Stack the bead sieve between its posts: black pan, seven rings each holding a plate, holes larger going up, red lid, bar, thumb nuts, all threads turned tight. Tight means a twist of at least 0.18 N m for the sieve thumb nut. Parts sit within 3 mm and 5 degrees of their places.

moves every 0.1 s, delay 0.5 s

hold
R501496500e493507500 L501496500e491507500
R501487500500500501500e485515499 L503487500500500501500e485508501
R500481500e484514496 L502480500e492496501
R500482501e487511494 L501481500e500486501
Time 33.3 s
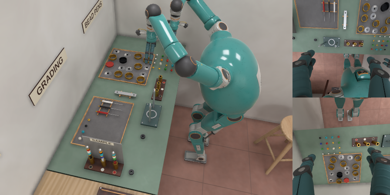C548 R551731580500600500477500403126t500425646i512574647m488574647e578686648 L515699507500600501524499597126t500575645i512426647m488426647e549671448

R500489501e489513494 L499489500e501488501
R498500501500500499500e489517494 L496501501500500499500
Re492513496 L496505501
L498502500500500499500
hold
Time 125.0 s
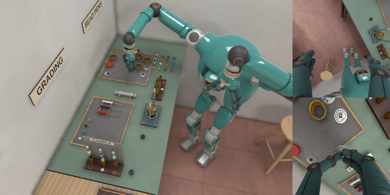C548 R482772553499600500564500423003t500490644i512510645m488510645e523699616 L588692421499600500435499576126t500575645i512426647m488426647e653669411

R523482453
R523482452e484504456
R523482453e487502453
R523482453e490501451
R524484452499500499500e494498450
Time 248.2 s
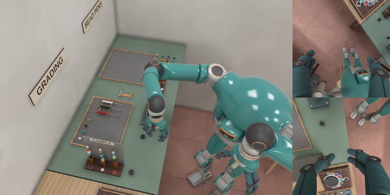C548 R519747407503600499594497466030t500476645i512523647m488523647e516706480 L581692338499600501446499584126t500575645i512426647m488426647e644669319

R490525524500483501500
R489525524500483501500
R489525524500483500500
R489525524500483500500
R490525524500483501500
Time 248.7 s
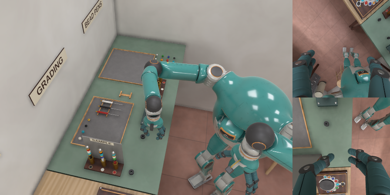C548 R516754414502600500599498483034t500474645i512525647m488525647e516710486 L581692338499600501446499584126t500575645i512426647m488426647e644669319

R490524523500483501500
R490525523500483501500e506503521
R490527522500483501500e506503519
R492527519500484501500
R493526516500486501500
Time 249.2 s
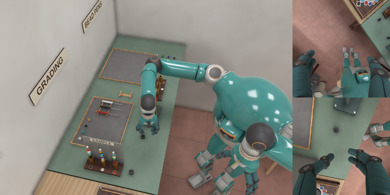C548 R510768427502600500599498516034t500474645i512525647m488525647e518716500 L581692338499600501446499584126t500575645i512426647m488426647e644669319

R495522510500491500500
R498515504500497500500
R500508501
R500503500
hold
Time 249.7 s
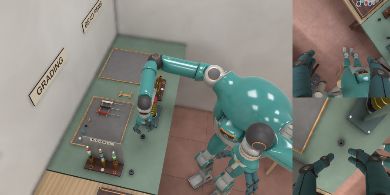C548 R505782438500600500589500545034t500474645i512525647m488525647e521718511 L581692338499600501446499584126t500575645i512426647m488426647e644669319

hold
R500500500
hold
hold
R500510500500506500500
R499519501500511500500
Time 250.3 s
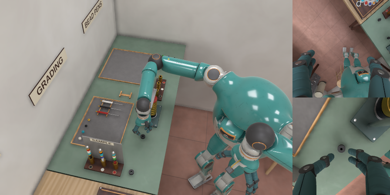C548 R504788440500600500587500550034t500474645i512525647m488525647e522721513 L581692338499600501446499584126t500575645i512426647m488426647e644669319

R499523501500510500500
R499522500500507500500
R499518500500504500500
R500512500
R500506500
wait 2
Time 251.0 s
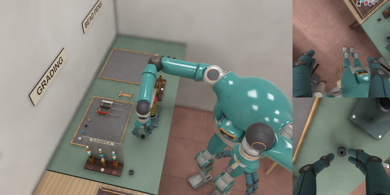C548 R504796441500600500592500539034t500474645i512525647m488525647e522724513 L581692338499600501446499584126t500575645i512426647m488426647e644669319

hold
Rt500508500i500492500m500492500
Rt500502500i500499500m500499500
Rt500505499i500496499m500495499
Rt500504500i500495500m500495500
Ri500495500m500495500
Ri500496500m500496500
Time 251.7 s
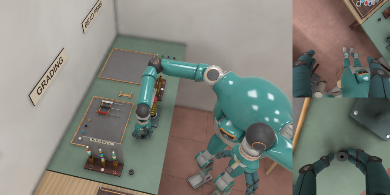C548 R504800441500600500593500537034t500474645i512525647m488525647e522727512 L581692338499600501446499584126t500575645i512426647m488426647e644669319

Rt500501500i500499500m500499500
Rt500506498i500496499m500496499
Rt500511496i500492497m500493497
Rt500513495i500490496m500491496
R500493500t500511496m500491497
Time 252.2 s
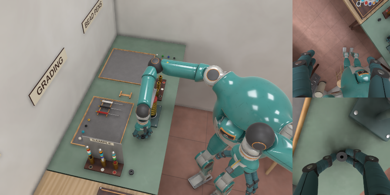C548 R504800441500600500593500537021t500480646i512518647m488518647e522727512 L581692338499600501446499584126t500575645i512426647m488426647e644669319

R501479501t500512496i500490497m500490497
R501464502500499500500i500491497
R501454503500497500500
R502449504500496500500e502474504
R502448505500496500500
R502448505500496500500
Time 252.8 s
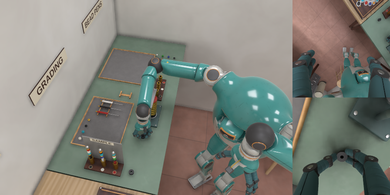C548 R504799441500600500593500537018t500482645i512517646m488517646e522726512 L581692338499600501446499584126t500575645i512426647m488426647e644669319

R503448506501495499500
R504450511501496499500
R506453519500496500500
R510462529500496500500
R514474539500496500500
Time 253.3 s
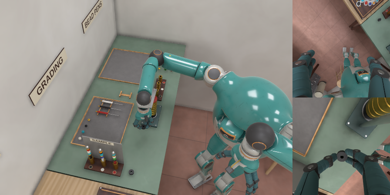C548 R505772443499600499591501542017t500482645i512517646m488517646e523712516 L581692338499600501446499584126t500575645i512426647m488426647e644669319

R516486546500495500500
R517494549501495500500
R517498549501496499500
R517500548500496499500
R516500545500496500500e552476527
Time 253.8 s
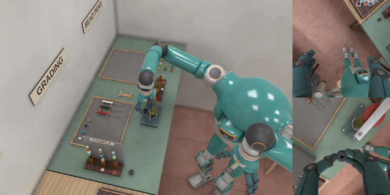C548 R507749451500600500588500548017t500482645i512517646m488517646e528704522 L581692337499600501446499584126t500575645i512426647m488426647e644669319

R514500540501497500500
R510500531500498500500
R506500522500498500500
R504500512
R502500505
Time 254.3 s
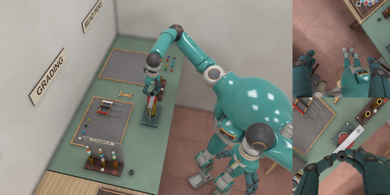C548 R516745477500600500583500555017t500482645i512517646m488517646e552690544 L581692338499600501446499584126t500575645i512426647m488426647e644669319

R500500502501500499500
R500500501
hold
hold
R498507502
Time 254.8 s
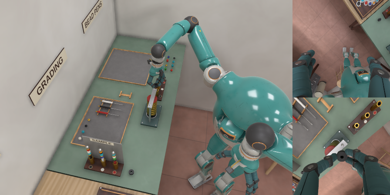C548 R522745492500600499581501559017t500482645i512517646m488517646e570684550 L581692338499600501446499584126t500575645i512426647m488426647e644669319

R495513505
R495515505
R497513503
R499510502
R499508501
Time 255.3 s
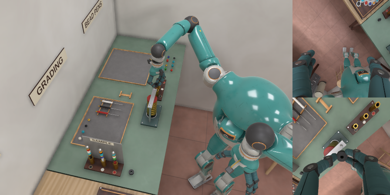C548 R522745493500600500581500559017t500482645i512517646m488517646e569684550 L581692338499600501446499584126t500575645i512426647m488426647e644669319

R499507500
R500507500
R500507500
R500507500
R500506500
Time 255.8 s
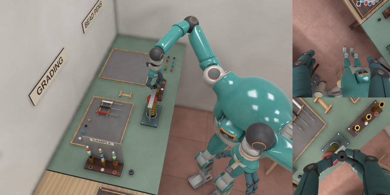C548 R520752495500600500581499559017t500482645i512517646m488517646e569684550 L581692338499600501446499584126t500575645i512426647m488426647e644669319

R500504500
R500502500500500501500
hold
hold
R499502500500523500500
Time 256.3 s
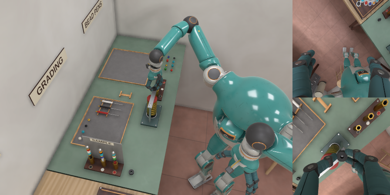C548 R520756495500600500581500559017t500482645i512517646m488517646e568684550 L581692338499600501446499584126t500575645i512426647m488426647e644669319

R499502501499546500500
R499502501499554500500
R500502500500555500500
R500502500500556500500
R500502500500555501500e501498499
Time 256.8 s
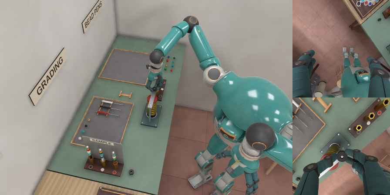C548 R520757495500600500583500556017t500483645i512517646m488517646e569684550 L581692338499600501446499584126t500575645i512426647m488426647e644669319

R500502500500555501500
R500501500499555500500
R500501500499556500500
R500502500500556500500
R500501500500556501500
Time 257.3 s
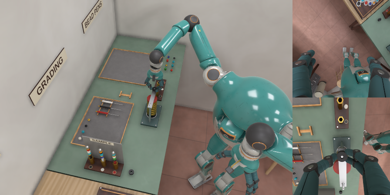C548 R520757495500600500591500459017t500483645i512517646m488517646e570681549 L581692338499600501446499584126t500575645i512426647m488426647e644669319

R500501500500556501500
R500501499499555500500e500496498
R500501499499555500500
R499502499500556500500
R500502499500555500500
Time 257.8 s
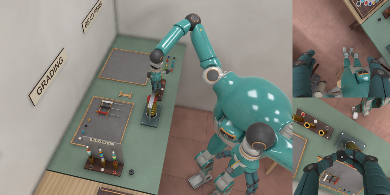C548 R520757496500600500523500403017t500483645i512517646m488517646e570679547 L581692338499600501446499584126t500575645i512426647m488426647e644669319

R500501499500555501500
R499501499500555501500
R499501499499556500500
R499501499499555500500t500512495i500492498m500491497
R499501499500555501500e501493493
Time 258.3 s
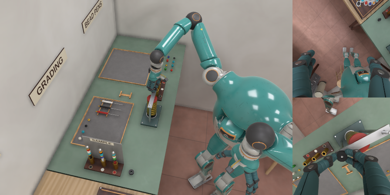C548 R521757495500600500429500430017t500482645i512517646m488517646e571675546 L581692338499600501446499584126t500575645i512426647m488426647e644669319

R499501499500555501500e500499498
R499501499500556501500e499500499
R499501499499555500500e498501500
R499501499499555500500e499499499
R499501499500555500500e499500500
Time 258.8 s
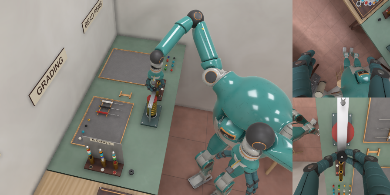C548 R521757495500600500403500525017t500482645i512517646m488517646e572670542 L581692338499600501446499584126t500575645i512426647m488426647e644669319

R499501499500555500500
R499501499500551501500
R499501499500532501500
R500501499500511500500
R500501499499502500500
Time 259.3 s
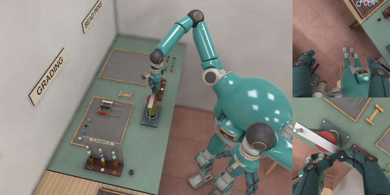C548 R520757495500600500482500598017t500483645i512517646m488517646e572669541 L581691338499600501446499584126t500575645i512426647m488426647e644669319

hold
hold
Rt500509497i500493498m500492498
Rt500503499i500498499m500497499
Rt500499500i500501500m500501500
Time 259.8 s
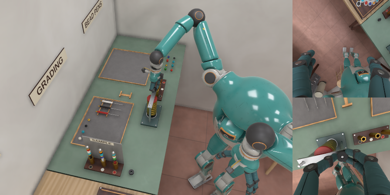C548 R520757495500600501540500592017t500483645i512517647m488517646e572666538 L581692338499600501446499584126t500575645i512426647m488426647e644669319

Rt500498500i500502500m500502500
Rt500497500i500503500m500503500
Rt500496500i500503500m500503500
Ri500503500m500503500
hold
R500500500500496500500m500501500
R500500500500477499500
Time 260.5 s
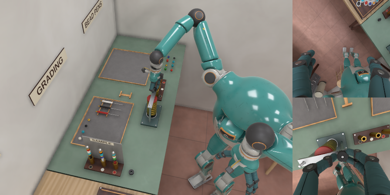C548 R520757495499600500540500591021t500481645i512520647m488520647e572666538 L581692338499600501446499584126t500575645i512426647m488426647e644669319

R500499501500457499500t500499500
R501499501500447500500t500498501
R501500501501446500500
R501500500501446500500
R500500500500445500500
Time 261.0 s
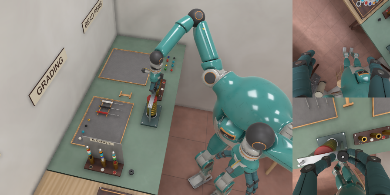C548 R520757495500600500534500594028t500478645i512523647m488523647e572667538 L581692338499600501446499584126t500575645i512426647m488426647e644669319

R501500501500445499500
R501500501500445499500
R500500501500445500500
R500500501500445500500
R500500501501446500500
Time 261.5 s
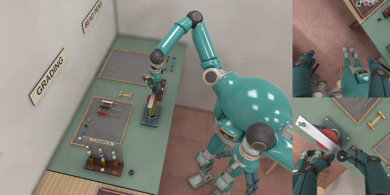C548 R520757495500600500433500574030t500476646i512523647m488523647e571673544 L581692338499600501446499584126t500575645i512426647m488426647e644669319

R500500501501446500500e498509506
R500500501500445499500
R499500501500445499500
R499500501501445500500
R499500500500445500500
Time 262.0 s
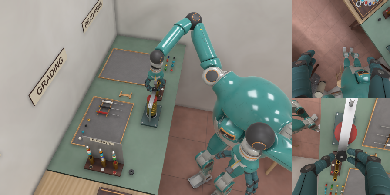C548 R521757495500600500400500490030t500476646i512523647m488523647e571676546 L581692338499600501446499584126t500575645i512426647m488426647e644669319

R499500500500445499500
R499500500500446500500
R499500500500446500500
R499499500501445500500
R500500500501445500500e498507503
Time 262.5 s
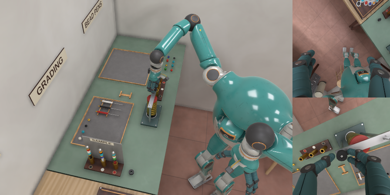C548 R520757495500600500457500410030t500476646i512523647m488523647e570680548 L581692338499600501446499584126t500575645i512426647m488426647e644669319

R500500500500445500500
R500500499500445499500
R499500499501445500500
R499500499500446500500
R500500499500446500500
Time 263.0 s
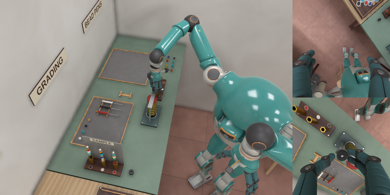C548 R520757495500600500555500417030t500476646i512523647m488523647e569682549 L581692338499600501446499584126t500575645i512426647m488426647e644669319

R500500500500445500500
R501500500501448500500
R500500500501468500500e498505502
R500500499500489500500
hold
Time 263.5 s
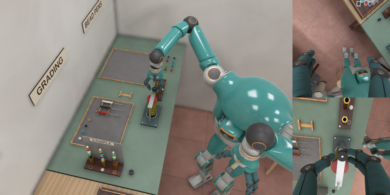C548 R520757495500600500600500503030t500476646i512523647m488523647e569685550 L581692338499600501446499584126t500575645i512426647m488426647e644669319

hold
R500500501500500500500t500505500i500496500m500496500
Rt500506500i500495500m500495500
R500500500t500506500i500495500m500495500
Rt500506500i500495500m500499500
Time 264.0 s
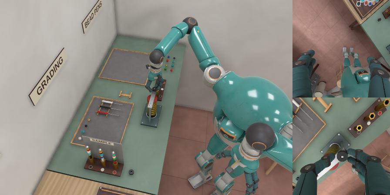C548 R520757495500600500581500559030t500476646i512523647m488523647e568686551 L581692338499600501446499584126t500575645i512426647m488426647e644669319

Rt500501500i500498500m500499500
Rt500513495i500491497m500489497
Rt500524487i500482492m500479491
Rt500530483i500477489m500474489
R500500500500504500500t500528485i500479491m500476490
R500499500500523500500t500529484i500478490m500475489
R500499501500543500500i500477490m500474489
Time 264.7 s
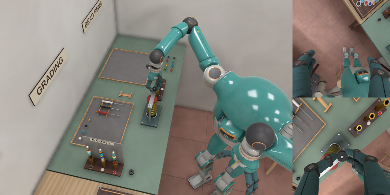C548 R520757495500600500580500559019t500482646i512517647m488520647e568686551 L581692338499600501446499584126t500575645i512426647m488426647e644669319

R500499501500552500500
R500499500500554500500
R500499500500555501500
R500499500500555501500e503498500
R500499500499555501500
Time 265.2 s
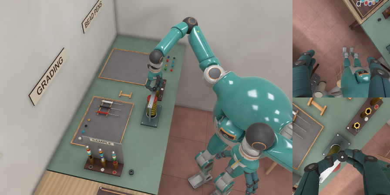C548 R520757495500600500592500539016t500484645i512516646m488518646e568686551 L581692338499600501446499584126t500575645i512426647m488426647e644669319

R500499500499555501500i500479490m500476489
R500499499500555501500
R500499499500555500500e499497499
R500499499500555500500
R499499499500554501500
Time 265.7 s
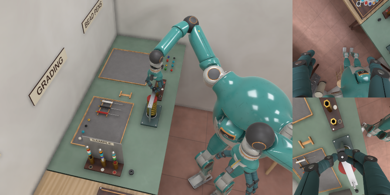C548 R520757496500600500582500442015t500484645i512516646m488518646e569684550 L581692338499600501446499584126t500575645i512426647m488426647e644669319

R499499499500554501500
R499499499500555501500
R499499499500555501500
R499499499499555501500e501497498
R498499499499555501500
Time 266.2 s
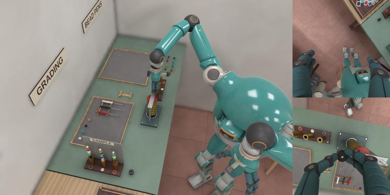C548 R521757496501600500493500400015t500484645i512515646m488518646e570681549 L581691338499600500446499584126t500575645i512426647m488426647e644669319

R498499499500555501500
R498499499500555500500
R498499500500555501500
R498499500500555501500
R498499500500555501500
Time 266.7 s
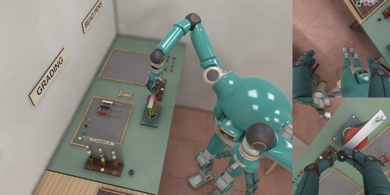C548 R521757495500600500411500454015t500484645i512515646m488518646e570678548 L581692338499600501446499584126t500575645i512426647m488426647e644669319

R498499500500554501500e501495496
R498499500500555501500
R499499500499555500500
R499499500499554500500
R499499500500555500500
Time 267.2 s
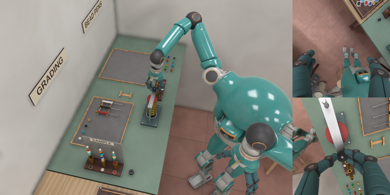C548 R521757495500600500415500553015t500484645i512515646m488518646e571675545 L581692337499600501446499584126t500575645i512426647m488426647e644669319

R499499500500551501500
R500499499500532501500
R500499499500511500500
hold
hold
